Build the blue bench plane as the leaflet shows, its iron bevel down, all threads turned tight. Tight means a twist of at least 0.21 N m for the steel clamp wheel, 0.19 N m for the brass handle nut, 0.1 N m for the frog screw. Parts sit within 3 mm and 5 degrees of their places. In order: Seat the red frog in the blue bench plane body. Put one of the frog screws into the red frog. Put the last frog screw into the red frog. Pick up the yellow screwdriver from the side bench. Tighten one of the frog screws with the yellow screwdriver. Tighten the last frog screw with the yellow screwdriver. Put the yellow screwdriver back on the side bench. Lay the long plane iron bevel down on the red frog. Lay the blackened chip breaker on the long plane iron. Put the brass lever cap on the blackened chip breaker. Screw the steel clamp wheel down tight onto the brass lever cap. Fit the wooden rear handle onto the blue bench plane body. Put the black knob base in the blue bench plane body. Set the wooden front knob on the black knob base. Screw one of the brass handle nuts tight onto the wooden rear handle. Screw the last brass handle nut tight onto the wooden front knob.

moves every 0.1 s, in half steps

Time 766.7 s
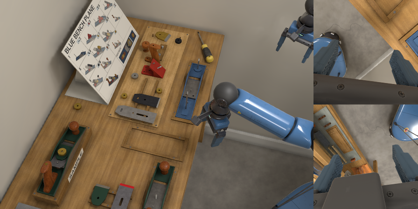C553 R630770512489599497585508448094e701737473 L547790436489599505467491594094e626743399

hold
R511510498503494503500 L499496504502488501500
R527526497509486510500 L494490511506468500500
R550538493516476515500 L491484518510444502500
R573542487523466517500 L486478525515422501500
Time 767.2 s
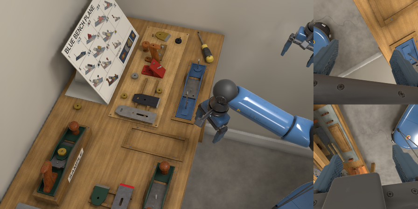C553 R638777510481598504590519461094e710742467 L546788439486599507440486578094e625743400

R591538481527460514500 L485474529519410501500
R600526473529456509500 L486472531522404500500
R602514468526456504500 L486472531524402498500
R603504464523456496500 L484472532524402498500
R603496464519454488500 L484472532527404497500
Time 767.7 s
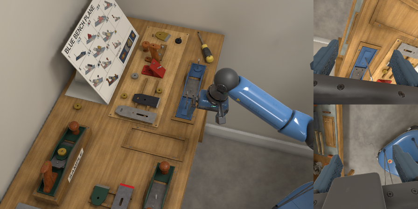C553 R663781503472595516596528502094e741745446 L542781446479597511403478506094e622742403

R602492461515454482500 L485472533529404496500
R587492462511462483500 L487472534531404492500
R568492468506470483500 L489472534531406492500
R541496481502482488500 L489470534533406491500
R515498493 L489470534536406490500
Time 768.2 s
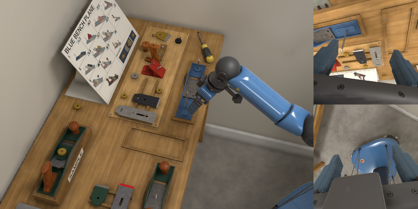C553 R684779494480596517593513535094e755741434 L538772457471594518444499417094e620741406

L489470534537406488500
L490470533537408486500
L492470533539408487500
L494470534542408486500
R500500500 L496468533542410484500
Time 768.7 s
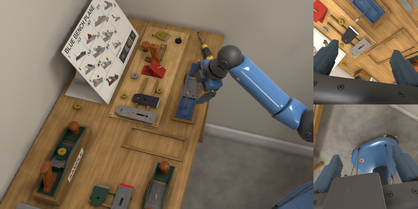C553 R684779494480596517593513535094e755741434 L536764466465590524528535411094e618740409

L496466533543412482500
L496466535544412480500
L496468535546412479500
L496468533547414477500
L498466533548416475500
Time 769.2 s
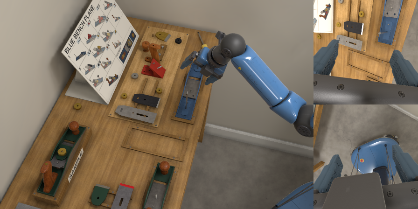C553 R684779494480596517593513535094e755741434 L535754475460586531586547481094e616738413

L499466532548418475500
L501468530548420473500
L501472526543432478500
L500478522532448482500
L501486513519468488500
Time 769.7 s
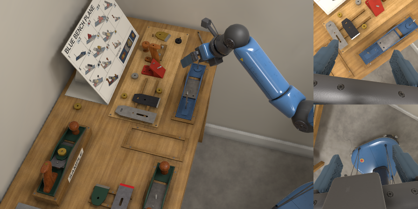C553 R684779494480596517593513535094e755741434 L535747483456582536584522550094e615737416

L500494504508488495500
hold
hold
hold
B501500502
B504500506
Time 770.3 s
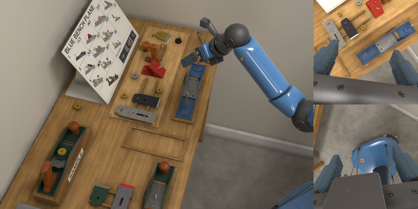C553 R684779494480596517593513535094e755741434 L535747483456582537583520553094e614737416

B508500511
B512499517
B516499522
B519499528
B523500533
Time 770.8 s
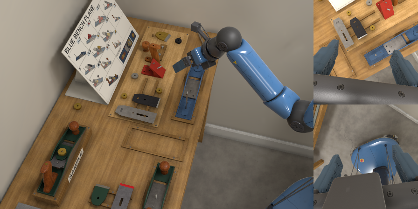C553 R675779498479596516590513541094e748741444 L527747477454582534579521557094e610737416

B526500537
B528500541
B531500545
B533500549
B535499551
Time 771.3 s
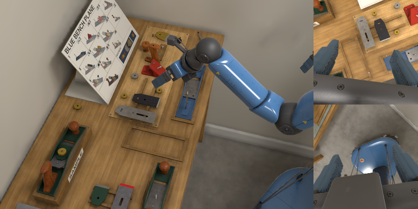C553 R649779506476596512582513556094e732741464 L507747460449582526568520570094e599737413

B537499554
B539500556
B539501557
B539500557
B540500558
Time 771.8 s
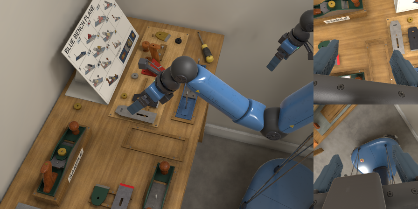C553 R615779510475596506568513572094e705741486 L486747434445582514552521583094e587737408

L501500498 B540500558
B539500556
B537500554
B536500553
B534500550
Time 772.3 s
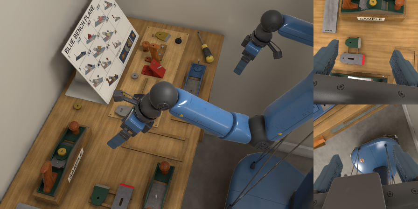C553 R582779506474597501551513585094e675741502 L472747404443582502533521592094e576737401

B532499547
B530499543
B527500540
B524500535
B521499531
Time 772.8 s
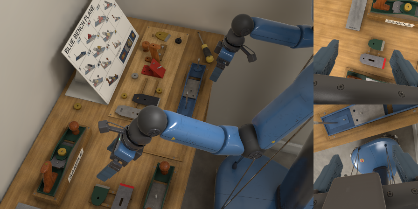C553 R557779498474597497537513592094e650741509 L465747380443582493517520596094e568737393

B518499526
B514500520
B510500514
B506500509
hold
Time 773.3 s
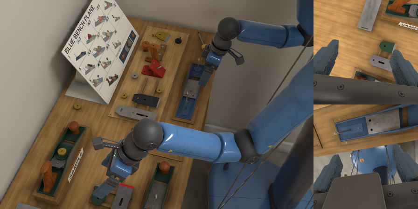C553 R547779493474597495530513594094e639741511 L463747369444582489510520597094e566737390

hold
hold
hold
hold
hold
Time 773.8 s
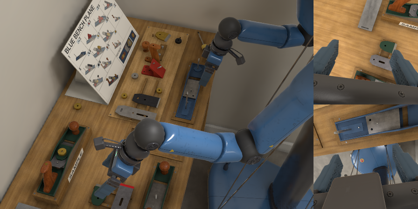C553 R548779493474596495530513594094e639741511 L464747369444582489510520597094e566737390

R478508507501500509470
R453518517502500518500
R433526530504500525500
R418532542505500527500
R412534552508500524500
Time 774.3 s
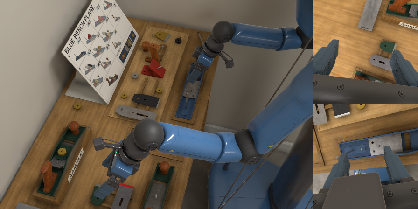C553 R534785499459591497527516595064e637742508 L464747369444582489510520597094e566737390

R413534561512500519500
R418534570515502512500
R424532576514502503500
R432526579513500494500
R440520580511500487500
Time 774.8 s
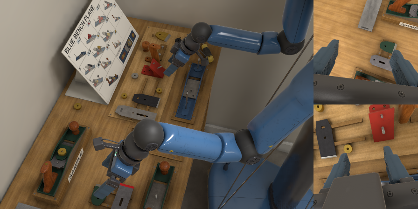C553 R512794518453588507527507596064e619746504 L464747369444582489510520597094e566737390

R453512568507502486500
R470504551505502487500
R486500527503500493500
R497498507
hold
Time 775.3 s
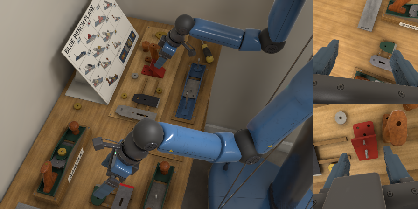C553 R505796529461591510527501596064e606746507 L464747369444582489510520597094e566737390

hold
hold
hold
R493516502
R486532503501500498500
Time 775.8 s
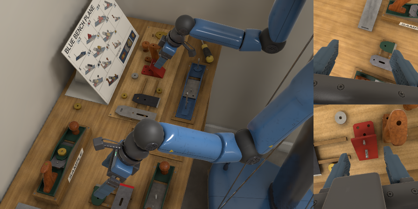C553 R504797529461591511527501596064e606746507 L464747369444582489510520597094e566737390

R482542504
R480544503
R482542504
R486536503
R492520504
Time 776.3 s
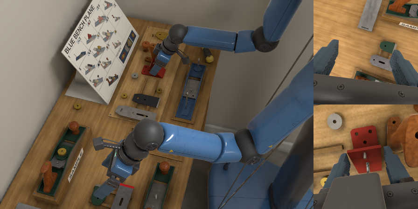C553 R499809530462592511527500596064e600745508 L464747369444582489510520597094e566737390

hold
hold
hold
hold
R500500500500500500482
hold
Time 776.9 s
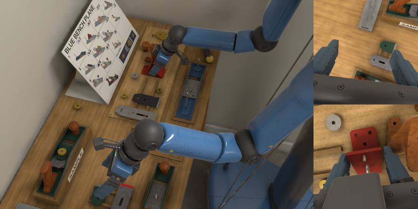C553 R499809531461592511527500596064e599745508 L464747369444582489510520597094e566737390

hold
hold
hold
hold
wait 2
R501470498500500500490
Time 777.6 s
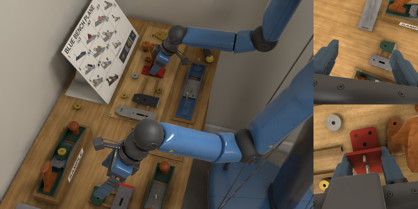C553 R499809531461592511527500596053e599745508 L464747369444582489510520597094e566737390

R508446496501494498500
R534450483504464491500
R568468468503430482500
R584484459500410483500
R588494454499404487500
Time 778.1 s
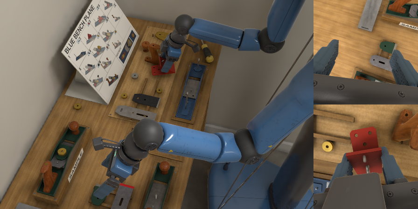C553 R511800525470595496482498598053e607746507 L464747369444582489510520597094e566737390

R587498449496402492500
R584492448492400499500
R580486447487402506500
R574484451486410510500
R555496463488432510500
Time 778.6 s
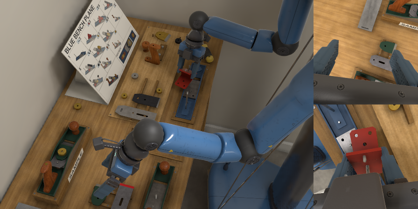C553 R532799512484594470416503554053e618746503 L464747369444582489510520597094e566737390

R534508477492456510500
R518510487496478505500
hold
hold
hold
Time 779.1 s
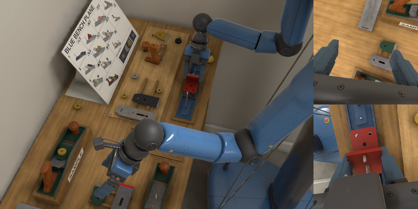C553 R538800507489592462404500528053e620745502 L464747369444582489510520597094e566737390

hold
R502502501
R502506501
R502508501
R502508501
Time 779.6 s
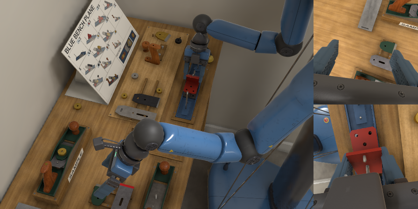C553 R538802507489592462404500528053e620745502 L464747369444582489510520597094e566737390

R500508500
R500506500
R500506500
R502508501
R502508501
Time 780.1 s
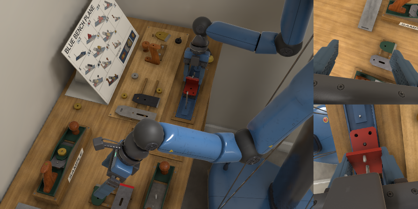C553 R538805507489592462404500528053e620745502 L464747369444582489510520597094e566737390

R500508500
R500508500
R500506500
R500506500
R500506500
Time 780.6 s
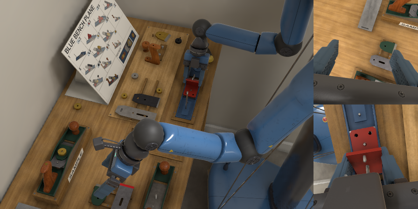C553 R538807507489592462404500528053e619745502 L464747369444582489510520597094e566737390

R500504500
hold
hold
hold
R500498500
hold
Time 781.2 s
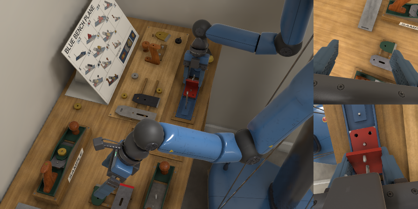C553 R538808507489592462404500528053e619745502 L464747369444582489510520597094e566737390

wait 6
R500500500500500500511
hold
hold
hold
hold
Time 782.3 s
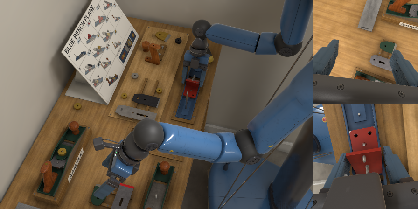C553 R538808507489592462404500528064e619745502 L464747369444582489510520597094e566737390

hold
R505478508
R507458520500500500464
R501442532503500503500
R489434545507500509500
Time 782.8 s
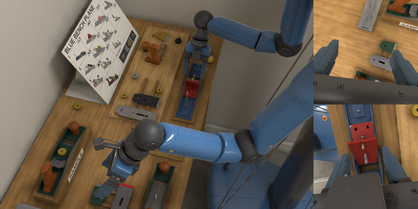C553 R539800512488592462404499528059e619745502 L464747369444582489510520597094e566737390

R461448564519498522500
R433466582532498535500
R425470592538498540500
R427468597542496537500
R430478600541494528500
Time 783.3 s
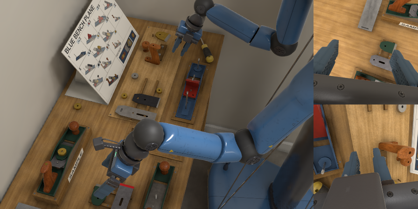C553 R521788536459591491410461518028e616746503 L464747369444582489510520597094e566737390

R436494602537494514500
R446520597529492496500
R453544591519492477500
R465558583508492460500
R478558571500492449500
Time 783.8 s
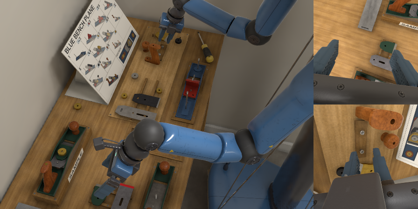C553 R509798561476597505403476504028e595744515 L464747369444582489510520597094e566737390

R494540551493494450500
R503518531492496459500
R506504513496498477500
R504498501
hold
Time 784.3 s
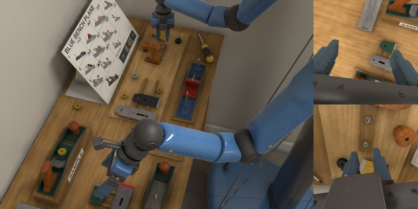C553 R509802567500600500400500501028e577737526 L464747369444582489510520597094e566737390

hold
R499520497
R499544497500502500500
R500552496
R500546496
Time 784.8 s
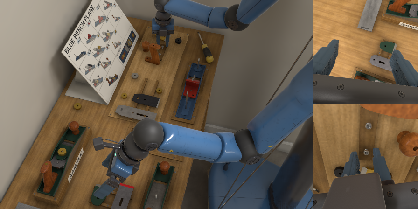C553 R509809566500600500400500502028e576736526 L464747369444582489510520597094e566737390

R499526497
hold
hold
R503500499
hold
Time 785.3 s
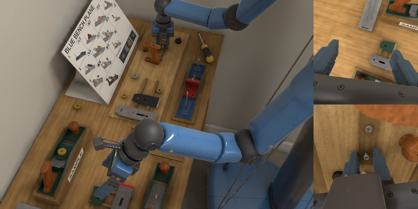C553 R509813566500600500400500502028e576736526 L464747369444582489510520597094e566737390

R500500500
R500500500500500500497
hold
R500498500
R500498500500500500497
hold
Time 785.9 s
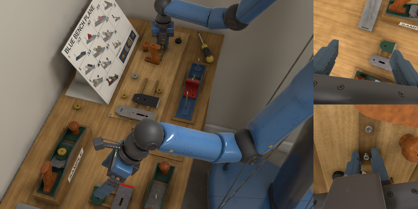C553 R509813566500600500400500502022e576736526 L464747369444582489510520597094e566737390

R500500500500500500497
hold
R500500500500500500497
hold
R500498500500500500497
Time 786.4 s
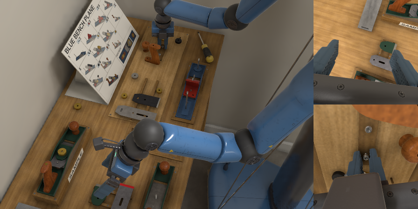C553 R508813566500600500400500502016e576736526 L464747369444582489510520597094e566737390

hold
R500500500500500500497
hold
R502500501500500500497
hold
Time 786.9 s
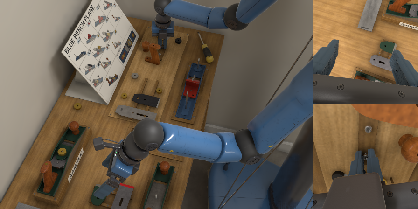C553 R508813566500600500400500502010e575736526 L464747369444582489510520597094e566737390

hold
hold
hold
R501474498
R497446497501500503500
R485426484510502519500
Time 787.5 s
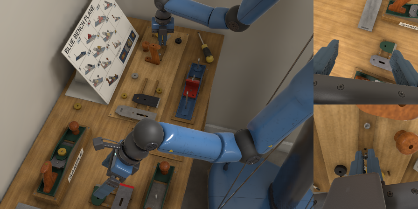C553 R508805566497600502400497503010e577737525 L464747369444582489510521597094e566737390

R475412463518504532500
R477404447518506543500
R483404436516506549500
R496414424512506543500
R507426413503506533500
